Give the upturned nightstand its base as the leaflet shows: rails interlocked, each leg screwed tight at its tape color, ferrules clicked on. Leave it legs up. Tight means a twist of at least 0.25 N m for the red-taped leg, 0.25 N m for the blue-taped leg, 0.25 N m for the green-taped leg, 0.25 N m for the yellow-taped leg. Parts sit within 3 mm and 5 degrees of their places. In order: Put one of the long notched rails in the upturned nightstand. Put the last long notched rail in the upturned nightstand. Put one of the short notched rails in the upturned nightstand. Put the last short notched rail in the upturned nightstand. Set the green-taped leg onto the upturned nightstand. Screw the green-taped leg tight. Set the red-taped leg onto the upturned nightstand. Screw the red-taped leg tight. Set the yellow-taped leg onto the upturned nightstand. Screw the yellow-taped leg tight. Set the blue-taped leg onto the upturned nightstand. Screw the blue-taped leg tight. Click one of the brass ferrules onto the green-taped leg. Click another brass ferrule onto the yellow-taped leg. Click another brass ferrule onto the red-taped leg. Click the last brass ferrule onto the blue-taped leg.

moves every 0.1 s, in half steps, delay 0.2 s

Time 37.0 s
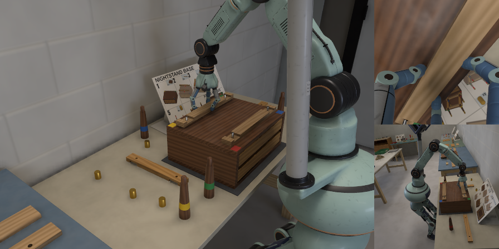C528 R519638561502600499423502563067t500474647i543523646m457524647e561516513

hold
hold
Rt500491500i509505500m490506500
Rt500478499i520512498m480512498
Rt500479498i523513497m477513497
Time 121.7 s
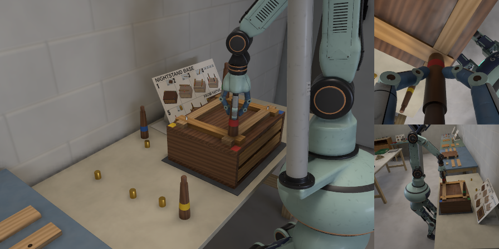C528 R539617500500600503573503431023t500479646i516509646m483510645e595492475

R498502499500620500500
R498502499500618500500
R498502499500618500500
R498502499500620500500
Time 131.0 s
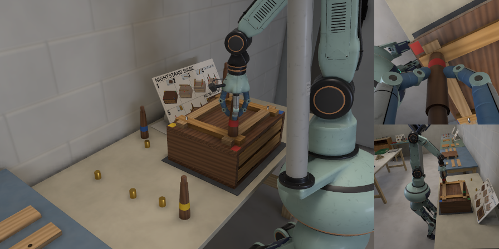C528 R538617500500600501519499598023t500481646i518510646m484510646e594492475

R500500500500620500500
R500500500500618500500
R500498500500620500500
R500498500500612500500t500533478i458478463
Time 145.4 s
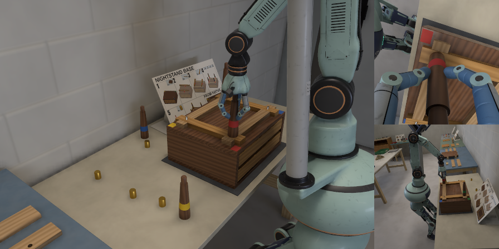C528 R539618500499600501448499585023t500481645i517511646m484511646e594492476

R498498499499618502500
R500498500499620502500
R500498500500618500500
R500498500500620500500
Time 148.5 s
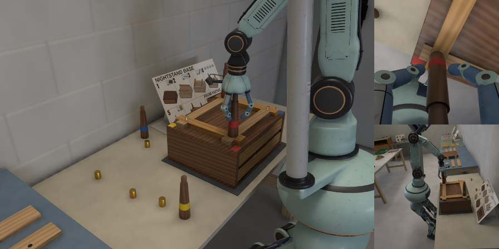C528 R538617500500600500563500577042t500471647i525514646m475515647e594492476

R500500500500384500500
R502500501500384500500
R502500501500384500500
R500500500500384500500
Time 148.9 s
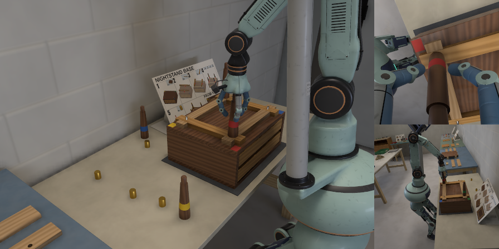C528 R538617500500600501481499598042t500471647i525515646m475515647e594492475

R500500500500384500500
R500500500500382500500
R500500500501384498500
R500500500501384498500
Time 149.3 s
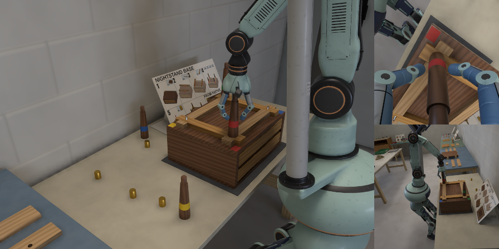C528 R539617500499600501413499549042t500471647i525515646m475515647e594492475

R500500500500384500500
R499500502500384500500
R499500502500384500500
R500500500500382500500
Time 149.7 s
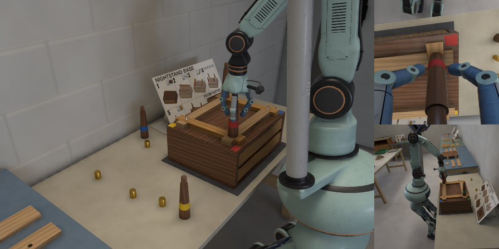C528 R539617500499600501406499465042t500471647i525515646m475515647e594492475

R500500500501384498500
R500500500501384498500
R500500500500410500500
R500500500500454500500
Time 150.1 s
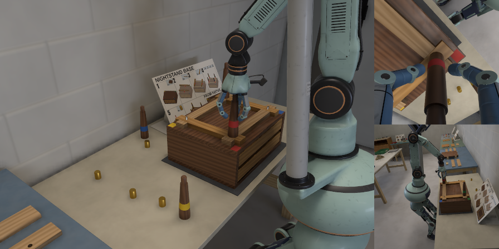C528 R539617500499600500467500406042t500471647i525515646m475515647e594492475

hold
hold
hold
hold
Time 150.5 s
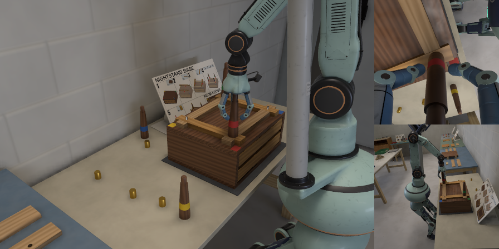C528 R538617500499600500497500400042t500471647i525515646m475515647e594492475

R500502500
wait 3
Rt500505500i496498500m504497500
hold
Rt500505500i496498500m504497500
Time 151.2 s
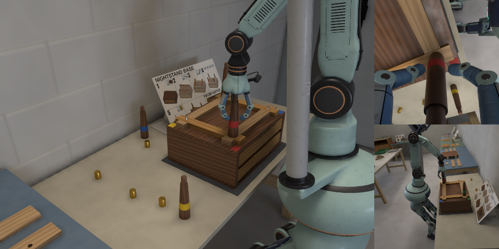C528 R538618500499600500497500400042t500471647i525515646m475515647e594492476

R500500500500502500500t500505500i496498500m505498500
Rt500505500i496498500m504498500
R500500500500506500500t500505500i496498500m504498500
R500500500500516500500t500499500i496497500m500499500
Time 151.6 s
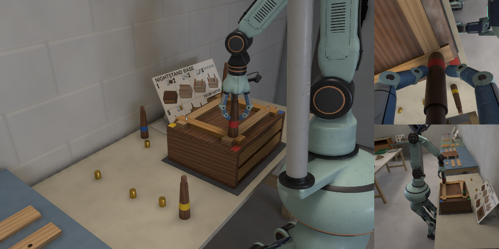C528 R538618500499600500496500400030t500478647i520512646m480512647e594492476

R500500500500532500500t500502499i499499500m502498499
R500502500500566500500t500516492i482490490m519489489
R500502500500598500500t500527485i470484479m531482478
R500500500499614502500t500529483i467482475m534479474
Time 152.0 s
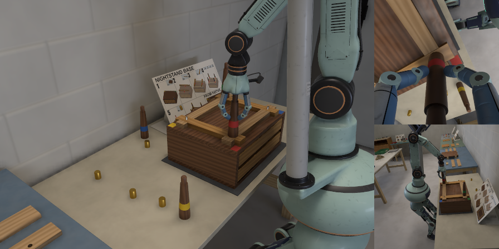C528 R538618500499600500478500402028t500478647i519510647m481511647e594492476

R501500498499618502500t500531481i464481471m535477470
R501500498500618500500t500533479i461480467m538475466
R501498498500616500500t500534477i460479464m539474463
R501498498500618500500
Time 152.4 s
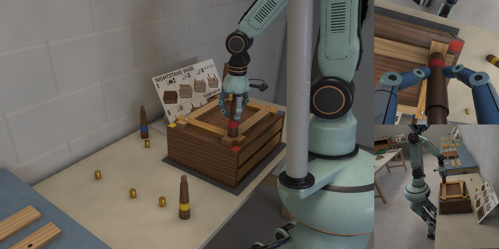C528 R539618500499600500413499451023t500481646i517509646m483512646e594492476

R500498500500618500500
R500498500500616500500
R500498500499618502500
R500498500499618502500
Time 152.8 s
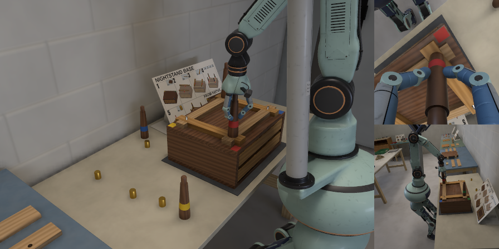C528 R539618500500600501406499535023t500481645i517509646m484512646e594492476

R500498500500616500500t500533478i460479464m538473464
R500498500500616500500
R501498498500618500500t500529482i463483471m533474471
R500498500500618500500t500526485i466486476m529475476
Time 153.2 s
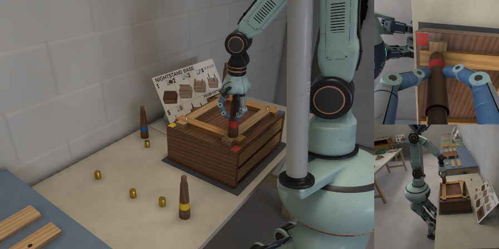C528 R538618500500600501467499594023t500481645i518509646m484512646e593492476

R500498500500608500500t500529483i461486471m530471472
R498498499500572500500t500532479i456487465m530468467
Rt500534478i455489464m531464464
R502498501i455492465m530462463
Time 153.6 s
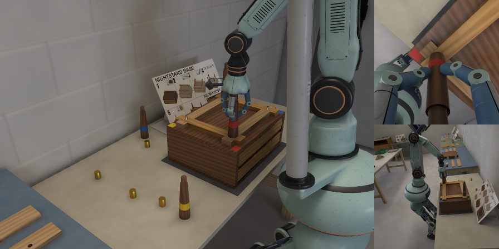C528 R538618500500600500545500589023t500482645i520502645m489517645e593492476

Rt501533478m530461463
Rt501526485i461491473m528467471
R502498501502502501500t500509496i487496494m510487494
Rt500499500i501500500m499501500
Rt500497500i502502500m497502500
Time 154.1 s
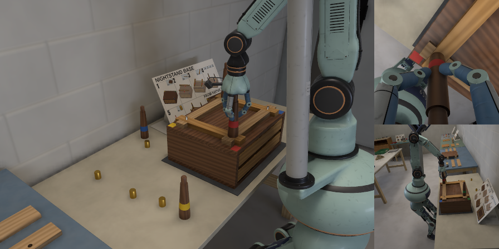C528 R538618500500600500549500587023t500482645i520502645m489518645e593492476

Rt500497500i502503500m496502500
hold
Ri501502500
hold
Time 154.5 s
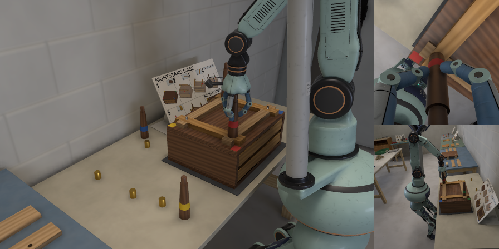C528 R538618500500600501549500587029t500478646i523502645m487520645e593492476

hold
Rt500499500i500503500m497498500
Rt500498500i499506501m495495501
Rt500498501i499507501m494494501
Rt500498501m495495501
R500496500t500493501i505506501m492500501
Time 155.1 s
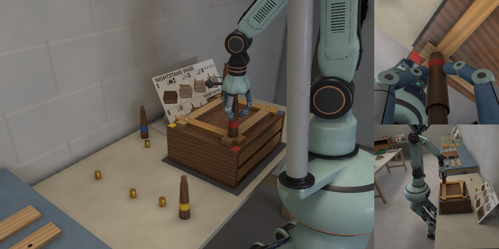C528 R538618500500600501549500587032t500476646i523508646m482517646e593492476

R500480500t500492500i506505500m492502500
R501458498
R500428500i503503500
R498408499
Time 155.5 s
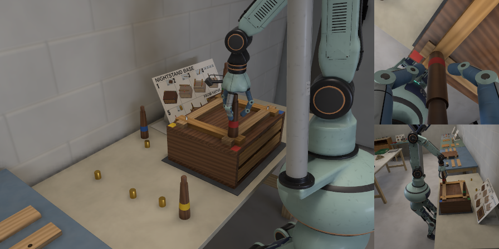C528 R538615500500600501549500587044t500469647i526514646m474515647e595492475

R492400497498492499500
R479408491498482499500
R451454479499458497500
R426504467501434498500
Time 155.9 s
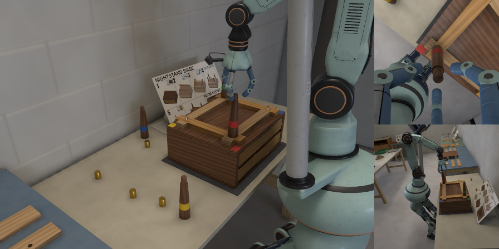C528 R537595500499600501546500589049t500468646i528516646m472516646e607492469

R414540459498424499500
R419554456497424501500
R426560453499424502500
R431560449499422502500
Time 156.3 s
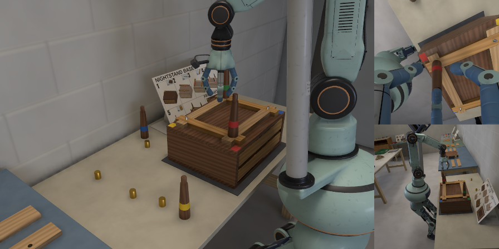C528 R522597492501600501500499600049t500467646i528516646m472516646e598492474

R432562443499420502500
R439562437499422502500
R449562429499422502500
R456560422499422502500
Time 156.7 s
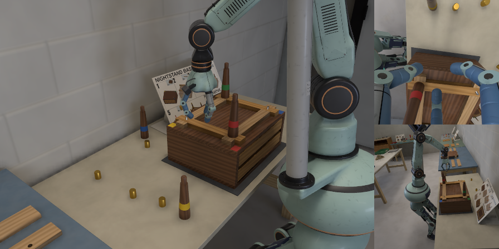C528 R508610480501600501446500584049t500467646i528516646m472516646e579495478

R464560418497424501500
R469558417497426501500
R473558417498426503500
R477556420498432503500
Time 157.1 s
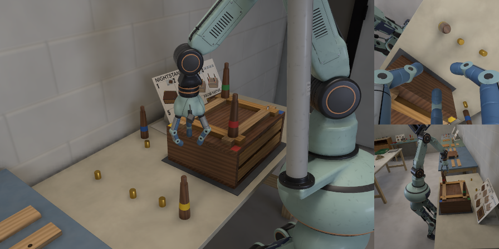C528 R499622464501600501409500541049t500467646i528516646m472516646e563500474

R483552446499454502500
R492542476498478499500
R498524492497492501500
R501508498499498502500
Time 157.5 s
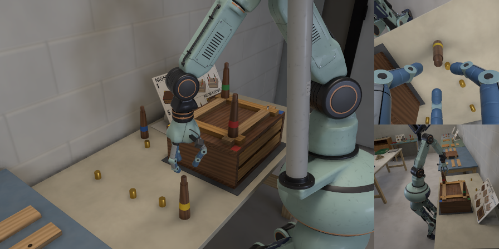C528 R495634450500600501400500501049t500467646i528516646m472516646e551506468

hold
hold
R500522500
R500546500
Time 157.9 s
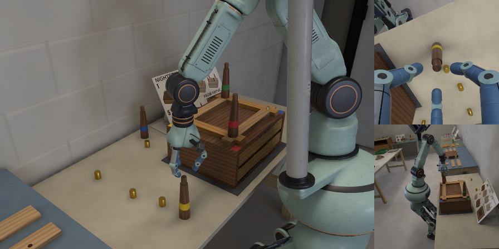C528 R495636449499600500400499499049t500467646i528516646m472516646e549507467

R498570499
R498582499
R500584500
R502576501
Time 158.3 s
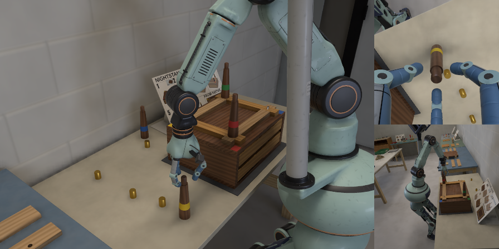C528 R494647449500600500400500499049t500467646i528516646m472516646e543512466

R502558501
R500540500
R500518500
R500504500
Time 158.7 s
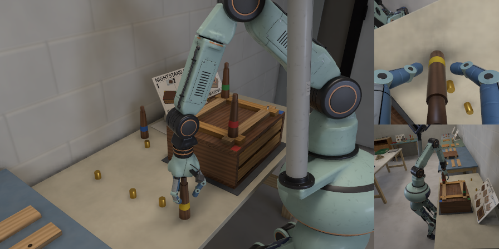C528 R494662449500600500400500499049t500467646i528516646m472516646e532521464

hold
hold
Rt500505500i496498500m504498500
hold
Ri496498500
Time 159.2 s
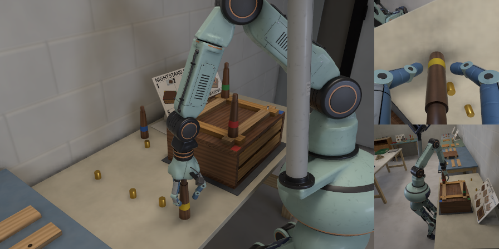C528 R494663449499600500400499499049t500468646i528516646m472516646e531523464

Rt500505500i496498500m503498500
Rt500505500i496498500m503498500
Ri496498500m503498500
Rt500505500i496497500m503498500
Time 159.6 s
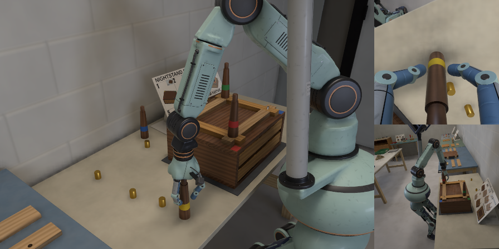C528 R494663449499600500400499499038t500474646i524514646m476514646e531523464

Rt500504500i496497500m503498500
Rt500504500i496497500m503498500
Rt500499500i496498500m504498500
Rt500501500i499500500m500499500
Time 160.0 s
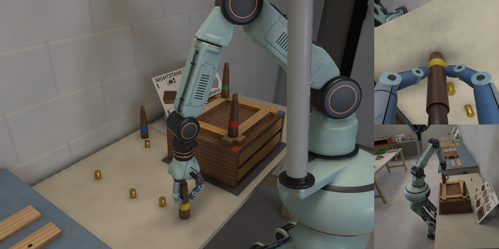C528 R494663449499600500400499499029t500479647i519511647m480512646e531523464

Rt500508497i491495495m508495496
Rt500516493i482490490m517491491
Rt500520490i476486485m524487486
Rt500516492i480488488m520489489
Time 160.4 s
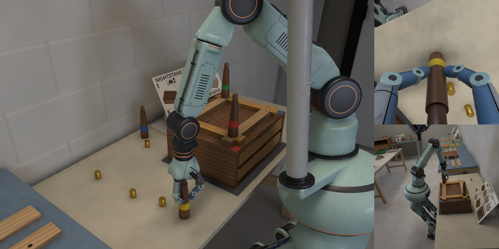C528 R494663449499600500400499499026t500480647i518510646m481511646e531523464

Rt500512494i484490491m516491492
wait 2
R500478500
R500452500
R500426500
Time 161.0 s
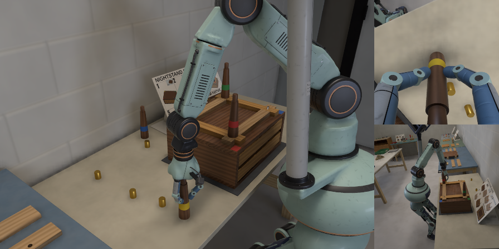C528 R494663449500600500400500499024t500481646i517510646m481510646e531523464

R500410500t500513494i483490491m517491491
R500420500t500515493i481488489m519490490
R500444500t500517492i478487487m522488488
R500472500t500518491i477487486m523488487
